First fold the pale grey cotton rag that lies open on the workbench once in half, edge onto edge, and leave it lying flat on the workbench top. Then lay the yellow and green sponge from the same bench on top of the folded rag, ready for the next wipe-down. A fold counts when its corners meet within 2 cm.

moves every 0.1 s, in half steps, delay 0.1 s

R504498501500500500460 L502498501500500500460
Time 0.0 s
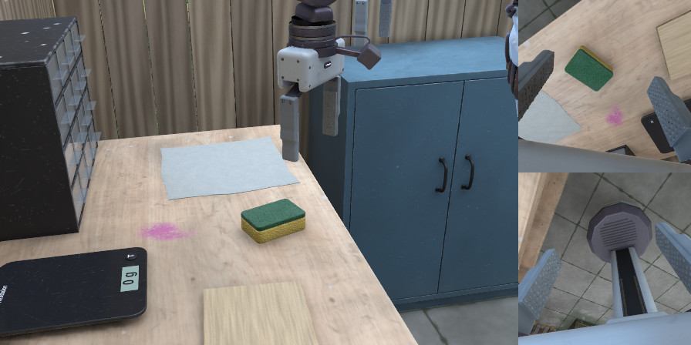C526 R562571541500600500558500582104e617499566 L521586439500600500442500419104e569498401

R500502500500498502460 L502502501505502503460
R493506498499496504460 L499508504512502507460
R480514495498490509500 L496522507526506514460
R468522489497486513500 L493534512540508521460
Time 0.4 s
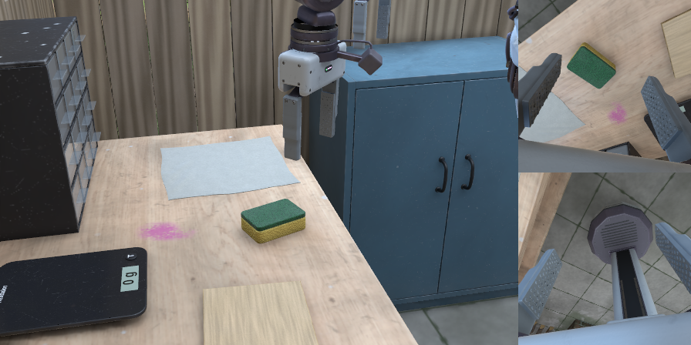C526 R560572541498600500556501583104e617500567 L521588440497600505441502419084e569500398

R462526487498482515500 L490540517548510525460e529614386
R462524487500482515460 L488540519546512528462e535614403
R461526491500482515460 L485538524543514531500
R459528494498482517460 L475542539534522537500
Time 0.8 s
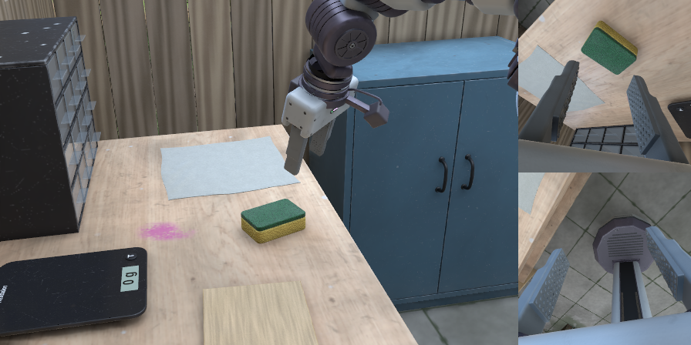C526 R552577538489599498545507589080e614503569 L518597443481591538433516428048e576521376

R457532492498482517460e486520510 L462546553523530544500
R454532491500480518466 L450544562505538546500
R454532489500480518500 L444534564488540544500
R454530489500480518500 L442522564475540541500
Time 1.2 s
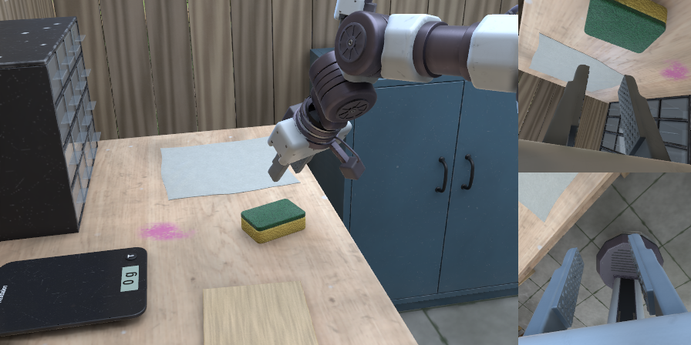C526 R542584536478597495531512594044e612508571 L509606454468577554415501447032e575538369

R458528490502482518500 L446512563468538539500
R467522492501486514500 L456504548472530528500
R478516493500490510500 L469502532476522518500e408626568
R482512494500490510500 L476500527479518516500e427592570
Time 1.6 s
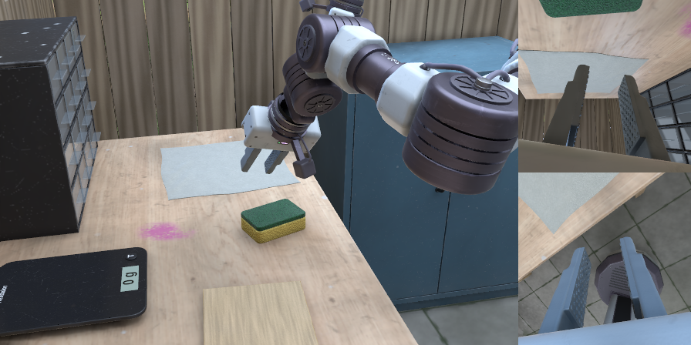C526 R534590534468595493518514597033e608513572 L498608466462579548408473472032e554558377

R484514494502490510500 L479498530479518516500e440542564
R483514496502492510500 L479500530477518514500e450500556
R483514496502492508500 L476498529476518512500e455470550
R483516496502492508500 L476500529476518512500e460466547
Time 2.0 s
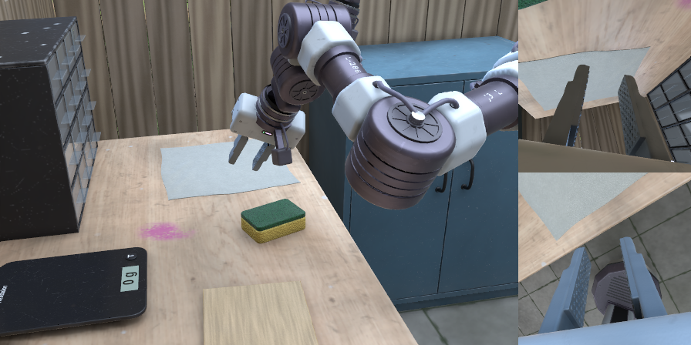C526 R529593533463592492511513599033e606515573 L492609472460582541409461490032e542568390

R480516493502490510500e493512498 L474500529476518512500e465464550
R473520492503488512500e485522500 L467502539468524514500e457456568
R467528492504486516500e480532501 L457502550461534516500e451444593
R461534491504486516500 L449504558452538516500e451438609
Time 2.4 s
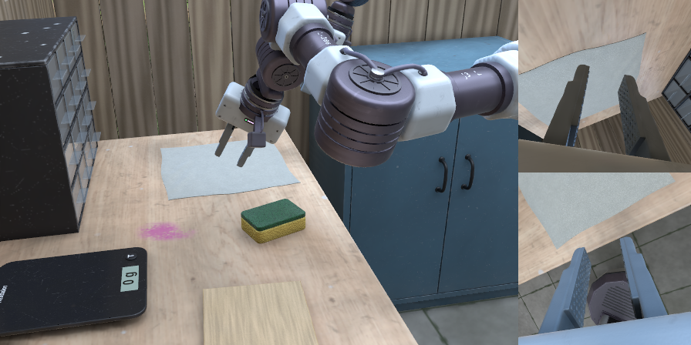C526 R524597531457590491502511599033e604518573 L486610479459586531413453514032e534560401

R461536491504484517500 L447506559450540515500e458440620
R463536491504484517500 L449506558452542514500e469440623
R467536490506486517500 L450506558451542512500e480438633
R468538489506488515500 L449506558453542510500e489446639
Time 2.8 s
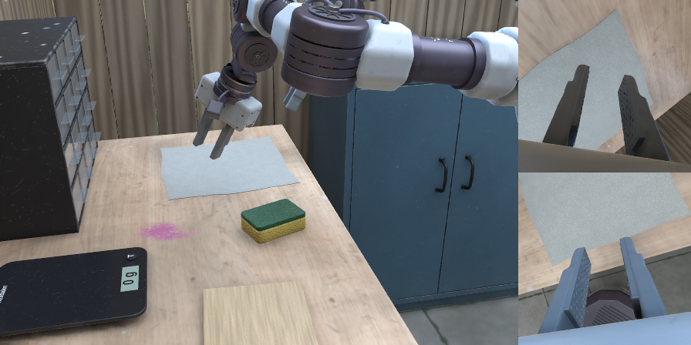C526 R515605530448585488490508599033e600525573 L474611491457589513428457554032e525547424

R471542491505488513500 L447510561452544508500e496468647
R474544494503490512500 L446516563452544506500
R478546495503492512500 L448526564451544504500
R484544496502494510500 L452536564460542504500
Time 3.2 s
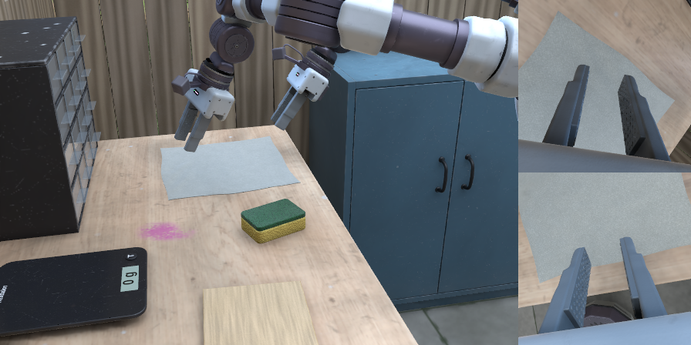C526 R508615528442580487482503598033e597533572 L462614503454589495451479585032e524539453

R489538497504494507500 L457544558468542504500
R493526496 L467542543476532504500
R495516495501498504500 L480532528486522503500
R500508498 L493520514494512501500
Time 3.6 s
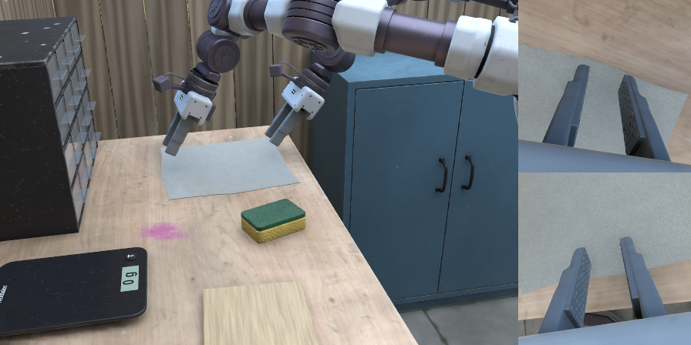C526 R505622527439578486478500598033e594540572 L452621514450586488475499597032e528546478

hold
L507502502
hold
hold
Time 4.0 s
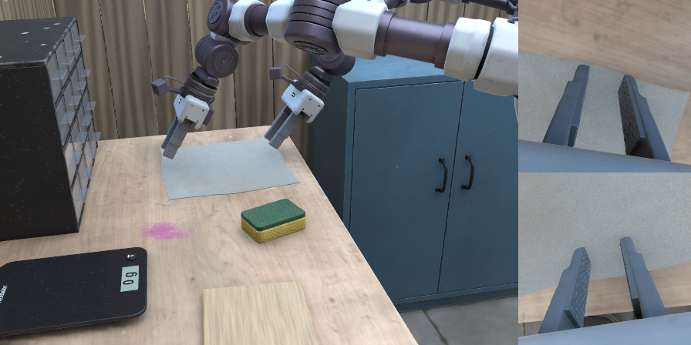C526 R505623527439578486478500598033e594541572 L452623515450586489478500598032e529548481

hold
hold
R504496501 L510498498
hold
R504496501
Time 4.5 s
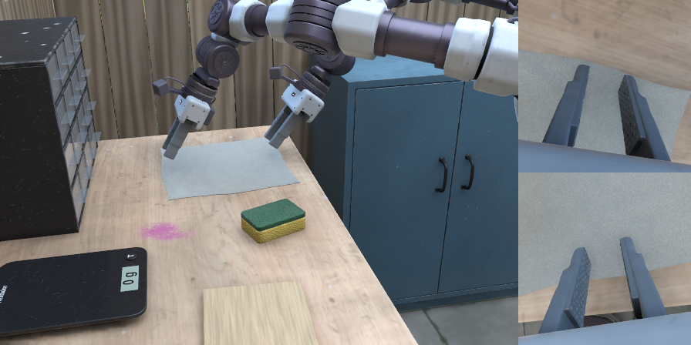C526 R505623527439578486478500598033e594541572 L452623515450586489478500598032e529548481

L506498499
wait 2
R504508499 L505508497
R504520499500498500500e495512495 L507520494500498500500
R504530499 L507530494
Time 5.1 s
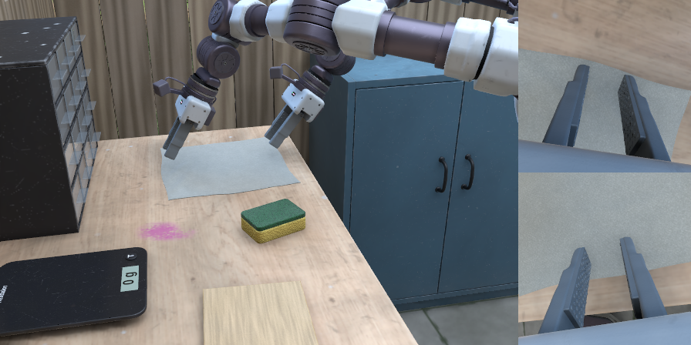C526 R505623527439578486478500598033e594541573 L452624515450586489478500598032e529548480

R502532500 L505532497
R504526499 L506526499
R504518499 L506516499
R504508499 L506508499
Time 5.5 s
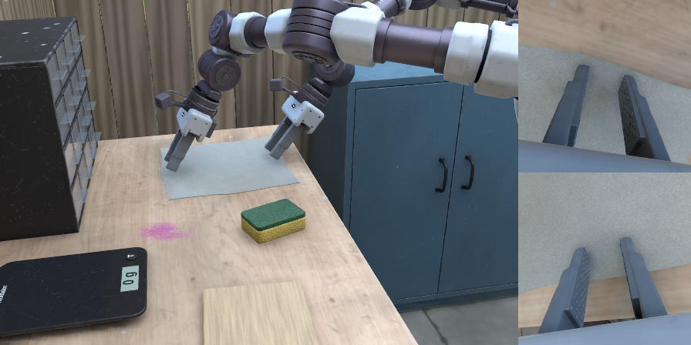C526 R505630527439578486477500597033e593545572 L453630515450586488477500597032e528552480

R504504499500500500492 L506504499500500502492
R504506499 L504502499
R502506500500500500490 L502504500500500500490
R500506500500500500490 L500504500500500500490
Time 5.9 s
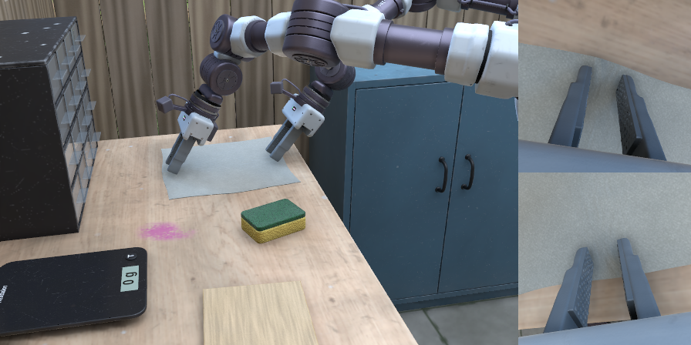C526 R505631527439578486477500597025e592546572 L453632514449585489477500597025e528553480

R500506500500500500490 L502504500500500500490
R502506500500500500492 L501502498500500500492
R502506500500500500494 L501502498500500500495
L501502498
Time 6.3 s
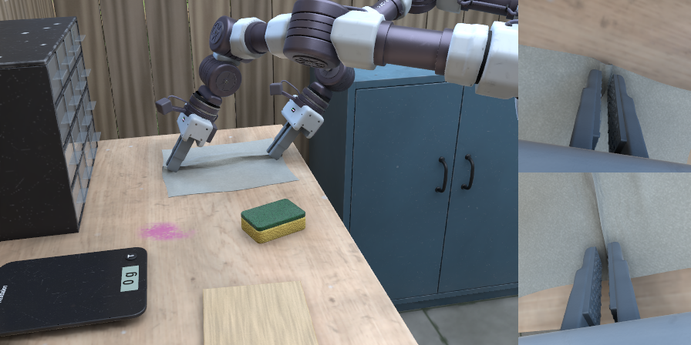C526 R505631527438577486478500597007e592547572 L453632514449586489477500597007e528554480

R501504498 L504502499500500500495
hold
hold
hold
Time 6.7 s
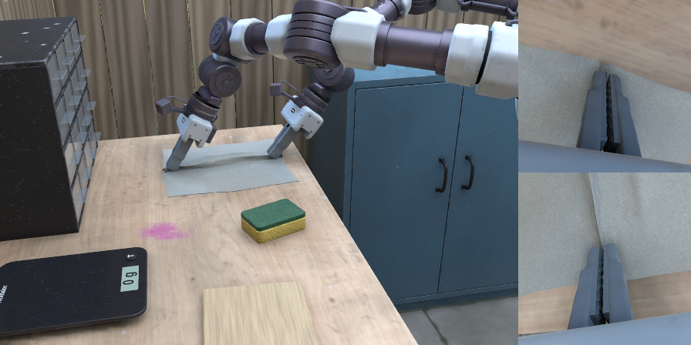C526 R505632527438577486478500597003e592547572 L452633514449585489477500597002e528554480

R504492499 L502490500
R504476499 L502472500
R502446500 L504444499
R504422501e509448494 L508420498502500501500
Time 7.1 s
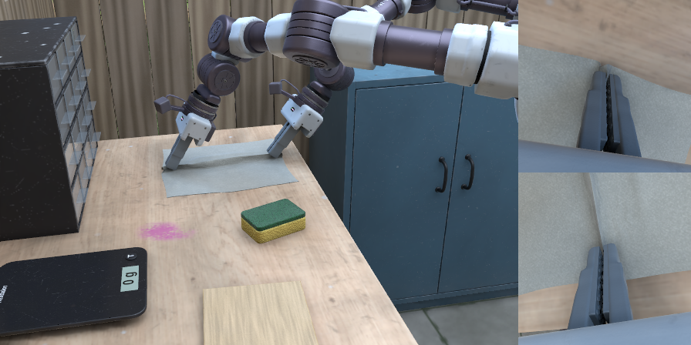C526 R504630527438577486478500597003e592546572 L452631515450586489477500597002e528553480

R504406501 L508406498504502501500
R504404501 L506404499509502502500
R502410501 L504408501509502502500
R501416504 L503414503509502502500
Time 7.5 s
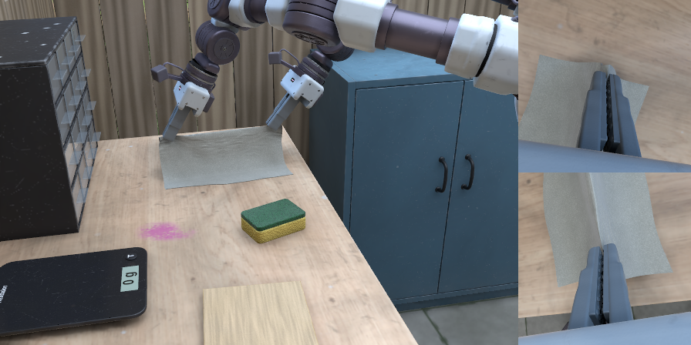C526 R505610527438577486478500597003e597531572 L452611515448585493479495598002e529539475

R500436502e510464489 L503434503507502502500
R502454501 L502456501507502502500
R502478500 L504480499
hold
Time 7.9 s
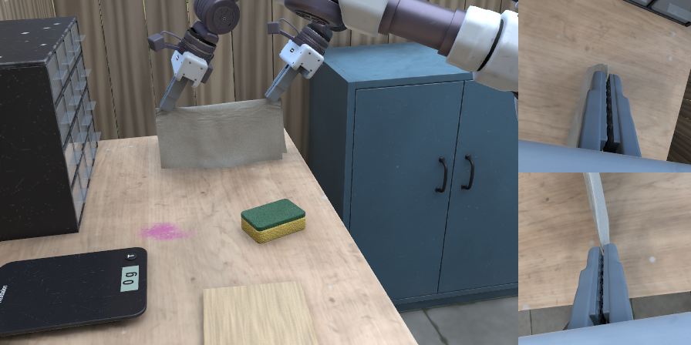C526 R505599527438577486478500597003e599526570 L452599515447585498480490598002e529534472

L504498501
hold
hold
hold
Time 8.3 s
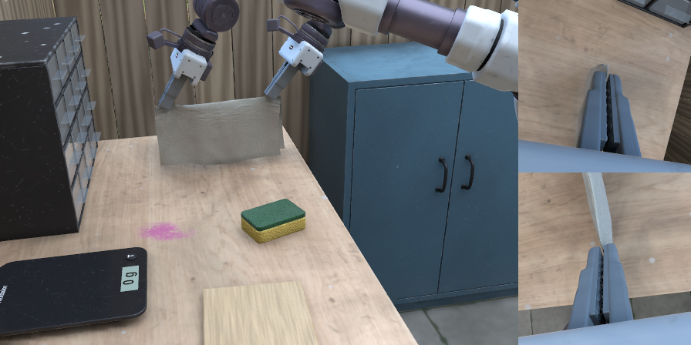C526 R504598527438577486478500597003e599525570 L452599515447585498480490598002e529534472

R506498499
L504496499
hold
hold
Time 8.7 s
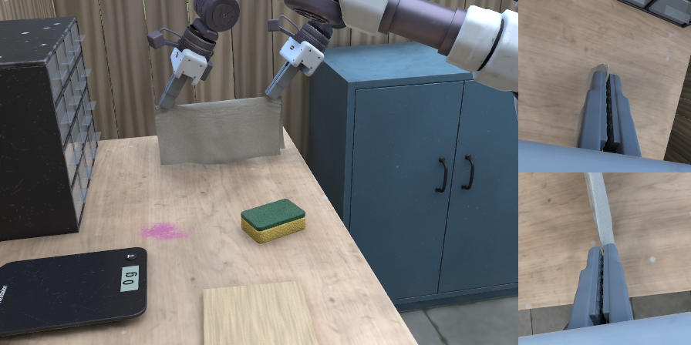C526 R505598527438577486478500597003e599525570 L452599515447585498480490597002e529534472

hold
R506502490 L505504488
R509510479 L509512477504502501500
R512522458 L512522458509502502500e481504424
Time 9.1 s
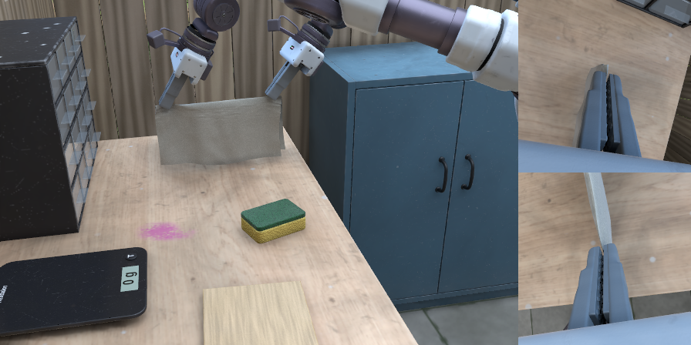C526 R505599526438577486478500597003e599525570 L452599515447585498480490598002e529533471

R517532442 L517530442513504503500e479508398
R520540431 L518538434513504503500
R520544431 L520542433513504503500
R519550435 L520548439513504503500
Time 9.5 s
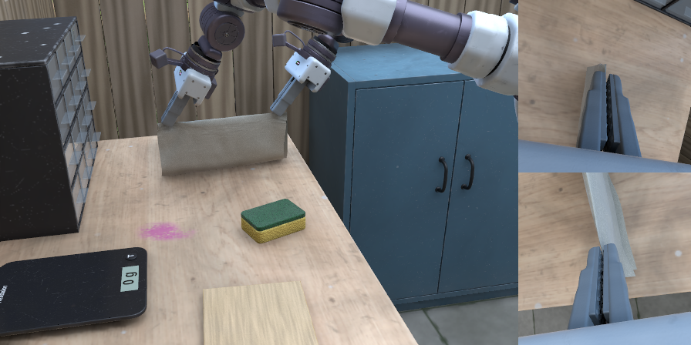C526 R507605515438577486478500597003e595528565 L454605504446584506483482597002e525535450

R518556442e473530457 L517554444513504503500
R516564449 L514560449513504501500
R513566453e472558470 L514564455511504501500
R513564462e473576484 L511564462509502502500
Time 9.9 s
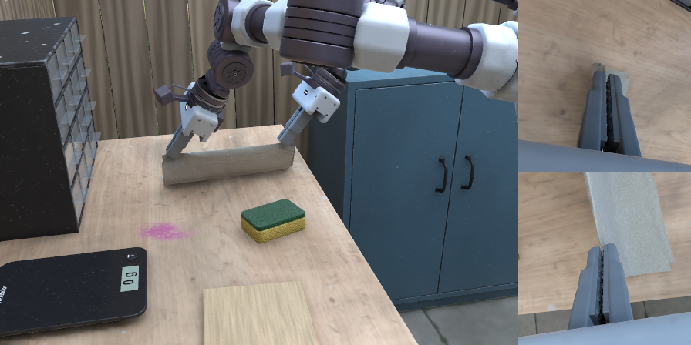C526 R510617503438577486478500597003e590534557 L457616492444582515486473595002e525543430

R511556470e480578493 L509556471507502502500
R509540479e486560493 L508538482505502503500
R507524488500500500514 L507520488502502501514
L508504492
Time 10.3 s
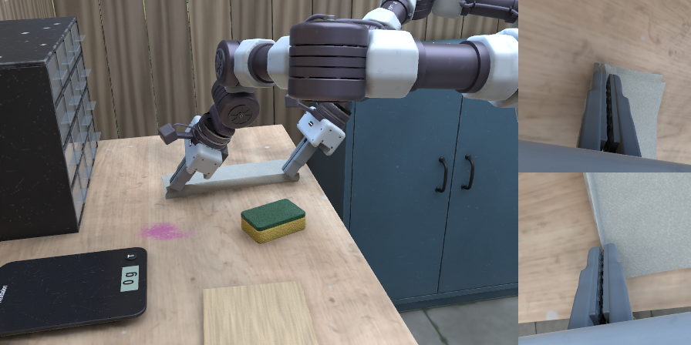C526 R512629496439578486478500597003e585548555 L459628485443580520488468594002e526550420

R506498500 L507494496
hold
hold
hold
